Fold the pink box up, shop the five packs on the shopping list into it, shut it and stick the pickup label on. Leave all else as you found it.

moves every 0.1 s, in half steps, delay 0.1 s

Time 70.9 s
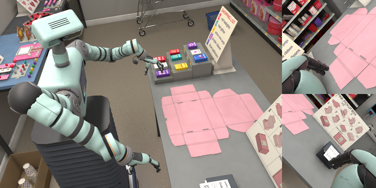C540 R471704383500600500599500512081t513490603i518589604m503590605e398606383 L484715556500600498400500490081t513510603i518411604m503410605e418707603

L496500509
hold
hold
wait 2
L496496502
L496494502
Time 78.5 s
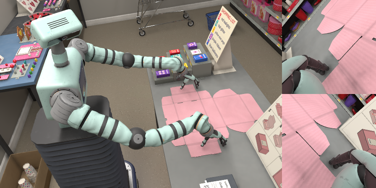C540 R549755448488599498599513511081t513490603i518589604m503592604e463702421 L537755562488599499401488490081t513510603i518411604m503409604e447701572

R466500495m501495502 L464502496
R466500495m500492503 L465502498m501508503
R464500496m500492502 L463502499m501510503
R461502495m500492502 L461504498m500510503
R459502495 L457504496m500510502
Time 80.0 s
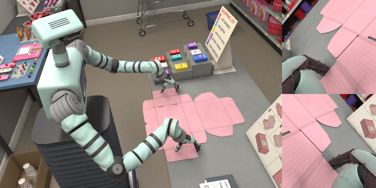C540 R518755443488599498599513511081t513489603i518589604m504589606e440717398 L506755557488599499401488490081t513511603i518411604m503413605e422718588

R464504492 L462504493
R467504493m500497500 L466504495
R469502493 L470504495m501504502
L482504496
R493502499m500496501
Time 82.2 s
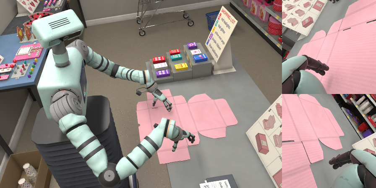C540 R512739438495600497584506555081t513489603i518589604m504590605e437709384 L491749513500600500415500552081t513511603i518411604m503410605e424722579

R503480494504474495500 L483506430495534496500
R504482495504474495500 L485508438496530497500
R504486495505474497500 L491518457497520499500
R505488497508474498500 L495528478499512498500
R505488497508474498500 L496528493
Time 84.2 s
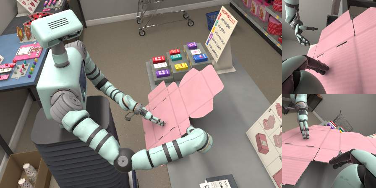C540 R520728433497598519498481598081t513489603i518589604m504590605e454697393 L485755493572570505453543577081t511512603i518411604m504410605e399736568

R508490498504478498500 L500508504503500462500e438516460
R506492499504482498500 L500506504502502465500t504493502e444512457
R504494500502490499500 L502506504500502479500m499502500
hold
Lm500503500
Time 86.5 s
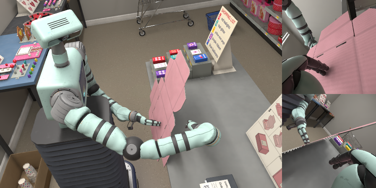C540 R522726441494597523476476594081t513489603i518589604m504590605e462694402 L482756493594533507475554580081t514510602i518411604m505412606e385739561

R488496585 Lm499502500
R485494574 Lt504496501m498501500
R470488543
R458482515 Lm498500500
R453478505 Lt503496501
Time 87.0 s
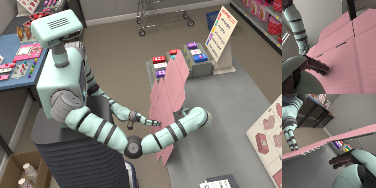C540 R517724461494597523476476594081t513489603i518589604m504590605e461699406 L482756493594533507475554580081t514510602i518411604m504412606e385739561

R453478505 Lm498500500
R454478506e476516476 Lm498499500
R465484507 L512498505498498505500
R497496504496500500500 L514498506497498520500t502497500e481504472
R522506504493500499500 L519494506495498530500m499499501e486504473
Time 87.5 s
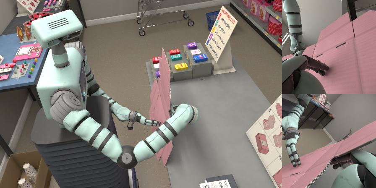C540 R505719462495597524476476594081t513489603i518589604m504590605e455703398 L482756493594534507475554580081t515509603i518411604m503412604e385740561

R531510507495498498500 L521494505495498534500t500499500m499499502e522498504
R532514506494498497500 L519498506495496537500t498500500e560490536
R531518507492500497500 L519502506496496540500t498499501m498497502e575486544
R528518506492500497500 L519502506498498539500t498498500
R525520505491500496500i502501500 L519504506498498539500t498498500m499496501
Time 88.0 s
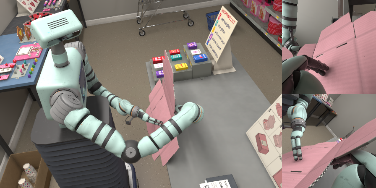C540 R512723463495598518476481595081t513489603i517588604m504590605e459700404 L484755493580560504460549578081t515508603i518411604m503412605e391738565

R522522504491500496500 L519506506498498539500
R518524504492500497500i502502499 L519506506498498539500t498498500
R516524505492500497500 L519508506500496538500m500496500
R515526503491500496500i502503499 L515508503506494529500t498499500
R512528501491498496500 L513510502511492521500m501497500
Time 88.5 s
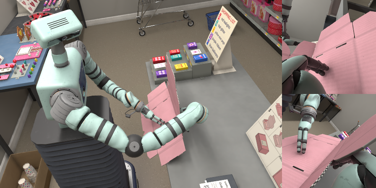C540 R517729464497599511476488596081t513489603i517586605m504590605e462699409 L485755493556583502446535576081t514507602i518411604m502411605e405734569

R507530501492498497500i502505498 L512512501514492518500t497499500
R504532503492500497500i502505498 L510512502515494515500
R501532502492500497500 L510512502515494515500m501496500
R496534502492498497500i503505498 L508514503515496515500e528492481
R494536501492498497500 L508514503515498515500t497498500m502496500e537484494
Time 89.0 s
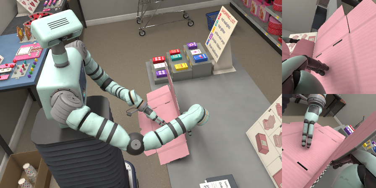C540 R519737463499600505476495597081t513489603i516588605m504590605e462700413 L486756493543589514437518576081t514507602i518411604m502411605e410734562

R489532501492498497500i504505498 L506514503515498510500e536484499
R482522500i505505498 L502514504519498492500e515494499
R475512500 L499514503522498477500m500502500
R472508499i505505498 L499512503522500473500t500498501i502501501m499503500
R474508498i505505498 L499510503521500475500i503502501
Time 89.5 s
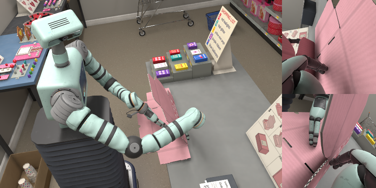C540 R516744463500600500476500597081t513489603i517588604m504590605e459705411 L486757492543585529435507576081t510507602i516410604m504407605e416732559

R478508498 L499508503512500485500t504498501
R483508498 Lt505498501m500501500
R489504501 Lt506498501i503501501
L501506506t507498501i504502501
Lt508499501i504502501
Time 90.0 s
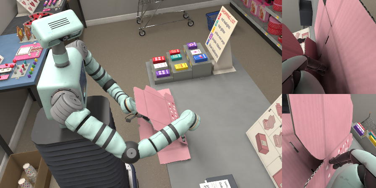C540 R512746463500600500476500597081t513489603i519590604m504590605e456707408 L486757492553576537436507577081t508508602i516410604m503410605e414733558

Ri502503499 Lt509499501
Lt510499501i504502501
R505494502
R520484503 Lt511499501i504502501
R532482506i501500499 Lt512499500
R541486505i501500500
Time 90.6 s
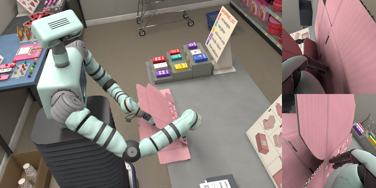C540 R514745463500600500475500597081t513489603i520592603m504590605e458706409 L486757492553576537436507577081t509508603i517411604m503410605e414733558

R539494488502508499500i500499500 Lt513499500
R527502456504524500500i500499501 Lt514499500
R514512436504532500500i499497501 Lt513499500
R505518432502534499500 Li503503501
R500522444499532498500i499497501
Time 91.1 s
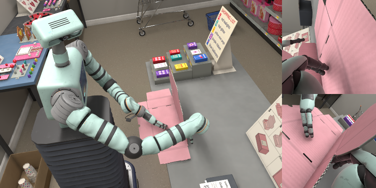C540 R522745456499600503490497599081t513489603i519591603m504590605e459703409 L486757492553576537436506577081t510507602i518410604m503410605e415733559

R496526462497532499500
R493528474496532500500
R492526480496528500500
R477514487496520500500 Li502504502
R454496495
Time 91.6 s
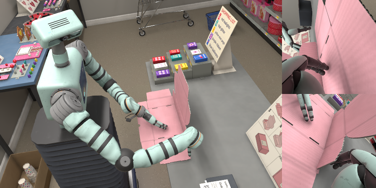C540 R521752445500600501520499598081t513489603i518589604m504590605e450709400 L486757492553576537436506577081t510508602i518410604m503410605e415733559

R438488508500502500500
R434486526
R443488541e471518493
R456490555
R471492561i500501499
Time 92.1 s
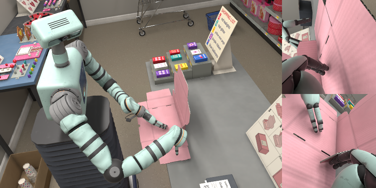C540 R508751447501600499524500597081t513489603i518588604m504590605e440713392 L486757492553576537437507577081t510508602i518411604m503410605e415733559

R484498560
R498500556i500501500 Lt512499501
R507500548
R513502541
R516500535m500501500
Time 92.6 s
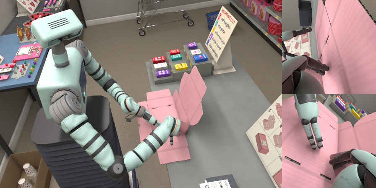C540 R503750462500600500524500597081t513489603i518590604m503589605e442716398 L486757492553576537437506577081t510508602i518412605m503410605e415733558

R517502527
R518502522m500502500 Li502501500
R513500516 Lt513499500
Lt513499500
R490494489 Li502500500
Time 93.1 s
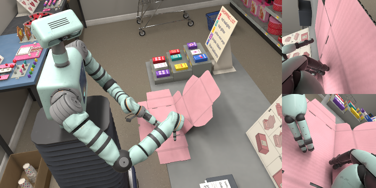C540 R508751470500600500524500597081t513489603i518589604m504589605e447715405 L486757492553576538436506577081t510508603i518412605m503410605e415733558

R472486465
R470484439e467500450 L500502504496498502500
R483488416e466494448 L501492506492498506500i502500500
R484492418504502500500 L501482506488500511500i501499500
R471494441514506497500m500499500 L503476505489504513500i500498499
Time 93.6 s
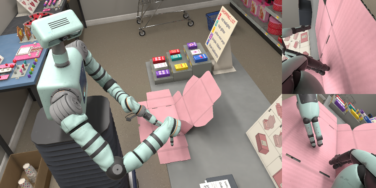C540 R503749458500600500524500597081t513489603i518589604m504590605e440715395 L486756492550578536436505577081t513507603i519413605m503410605e415733558

R454492456521512493500 L505478506491508516500t504499500i499497499
R440492459525514491500 L509486509491514521500t494502501i498498499
R426494467527514490500 L515492510492520523500t492503501
R412500483527514490500e377532486 L516496509492522523500t492503500
R403504497525512491500e369532501 L515496510492522523500
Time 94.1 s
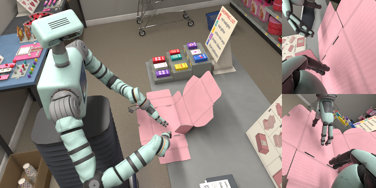C540 R493747445507598517532482593081t513489603i518589604m504590605e417719383 L488753493540588526442502582081t519509603i518413605m503410605e420729562

R398504504522512491500e366524512 L515494510492522524500
R398510513522510491500e364518529 L516496509492522524500
R402518520524510490500e365516549 L515496508492522523500
R417524530526508489500e380514563 L516496509492522523500
R435532539526506489500 L516496509492524524500
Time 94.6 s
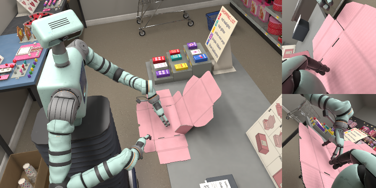C540 R467749446519591537539458582081t513489603i518589604m504590605e380725388 L492752495524596513461498592081t513511603i517414605m503410605e431721568

R453534539521504489500 L515496508492522524500
R467526531516502492500 L514498506493520522500
R479516520511502494500 L512498505493516517500
R491506509 L507496505496512514500
L504496503497508508500
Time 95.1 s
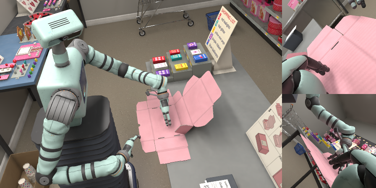C540 R453757455530579553538439569081t513489603i518589604m504590605e362727403 L496752497504600502482499598081t513511603i517414605m503410605e439714567

hold
hold
hold
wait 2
R496496500
hold
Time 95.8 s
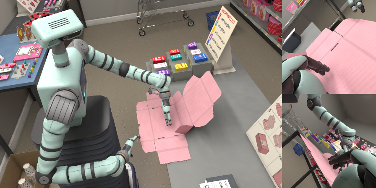C540 R453757455530579553538439569081t513489603i518589604m504590605e362727403 L497752497500600501486499599081t513511603i517414605m503410605e440712566

hold
hold
R492524511511498494500 L496510500498500501500
R486548521519498490500 L496522500
R484556526523498488500 L497524499500498500500
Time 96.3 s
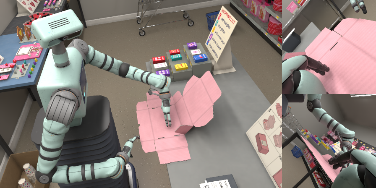C540 R451761457532575558536434566081t513489603i518589604m504590605e362728405 L496754497499600500486500599081t513511603i517413605m503410605e440713566

R484556529523498488500e511516535 L497522499
R485556528523500488500e518516522 L496518500
R491552525519500490500e527516513
R508532528511498494500e530514509 L498514501
R525508530 Li501497499
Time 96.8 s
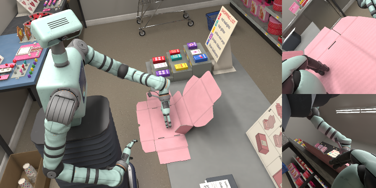C540 R448775465539558572527418551081t513489603i518589604m504590605e366733414 L496756496501600498485502599081t512511603i517413605m503411604e439715565

R533496532 Lm501499502
R533494532
R533494532e529510503 Li500499500
R530492532e528508492 Lt501499500m501499502
R516476517e508500485 Li500501500m502499502
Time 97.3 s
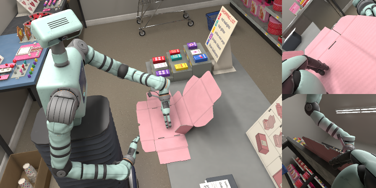C540 R457775474538557573527418551081t513489603i518589604m504589605e374736417 L496756496501600497485503599081t512511603i518410604m503411604e438715565

R498458501495500503500
R495442496486500507500m500502499
R499434494477500512500m500504499 Lm501498502
R511430494472500515500m500505499
R520432496470500516500m500506498e554474408 Lt500502499
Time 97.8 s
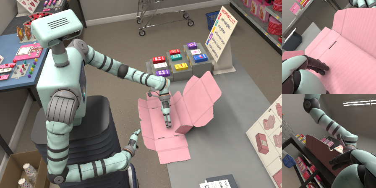C540 R458763475533570564533428562081t513489603i518589604m504587606e373733406 L496756496501600497484503599081t513510603i518411604m503411605e438715566

R530440500471504518500 Lt500503498
R535450502473508517500m499506498 Lt500504498
R532464501478510514500 Lt500500501
R525478500483510511500
R521484500485508510500m498506499 Lt500498502
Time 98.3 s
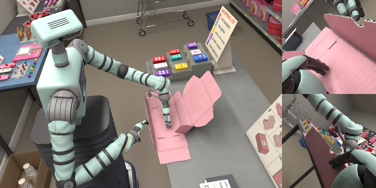C540 R465751474525587542545451575081t513489603i518589604m505589605e386731395 L496756496501600497484503599081t513512602i518411604m503411606e438715566

R522486502485508510500m497506499
R529488503480510513500 Lt500498501
R534490505475512518500 Lm502498501
R535496506474516520500m496505499
R533500507474516520500 Lt500498501
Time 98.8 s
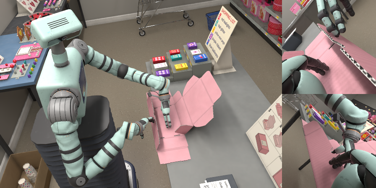C540 R471748475517596523556471578081t513489603i518589604m505590605e397735402 L496756496501600497484503599081t513511603i518411604m503410606e438715566

R529502507475514522500m496504499
R521502505477514521500
R513502502484510513500m497503499
Rm496503499 Lm502499500
Rm496503500
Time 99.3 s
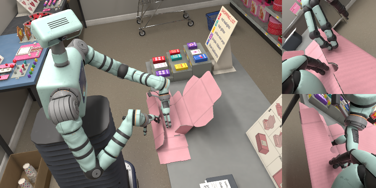C540 R476748477505600505567493574081t513489603i518589604m504590605e411736411 L496756497501600497484503599081t513510603i518411604m503410606e438715566

hold
R500504491497500504500m495504500
R484490474496494505500
R467480459496486505500m495502500
R466488448497484506500 Lt499498501m502500502
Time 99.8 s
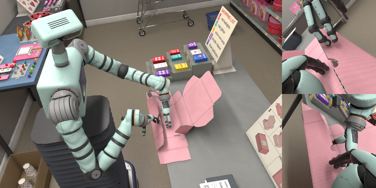C540 R473745474504600504564494577081t513489603i518589604m501593605e412736409 L496756497501600497484503599081t513511603i518411604m504409604e438715566

R473502444497484506500m499499500e479484452
R477510444496484505500m499499500e477484456
R479512443494482505500m500499500e478482453
R484516440496482505500m500499500
R493522436499482503500m501499500
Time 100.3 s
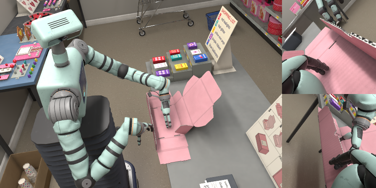C540 R467746459501600501551499586081t513489603i518589604m500591605e406731396 L496756496501600497484503599081t513511603i518411604m504410605e438715566

R496524432499482503500m501499500
R499522433499482503500m501499501e477478465
R519518438500486500500m502499501e496482475
R542512446500490500500e522484482
R557502475e548492497
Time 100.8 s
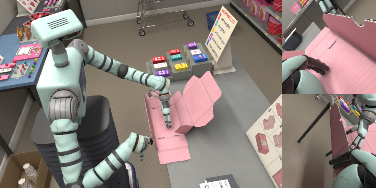C540 R469752442500600501537499593081t513489603i518589604m503590606e401725385 L496756496501600497484503599081t512511603i518411604m504410605e438715566

R562494506m501499500e562500515
R558492533e564506527 Lm501500501
R549494546m500500499
R533496550
R520496551m499501499 Lt500498500
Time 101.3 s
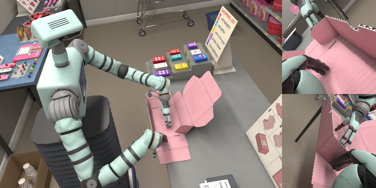C540 R484751447499600501536500593081t513489603i518589604m504588606e416725389 L496756496501600497484503599081t512511603i518411604m504410605e438715566

R508496550
R497498547m499502500
R488498545m500501500e505514527 Lm501499502
R481498542i500502499e498514526
R476500535i501502499e494512519
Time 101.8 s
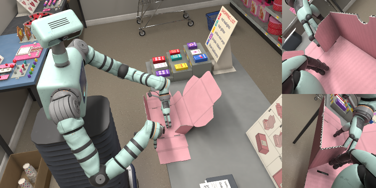C540 R484751461500600500536500593081t513489603i517588605m503590605e422727396 L496756496501600497484503599081t513510603i518411604m504410605e438715566

R476502526e491510514 Lt501498501
R474502520i501504499e489510510
R478500514i501505498e488506507 Lt501497501
R486500507i501505498
R499498498i501505498 Lm501500501
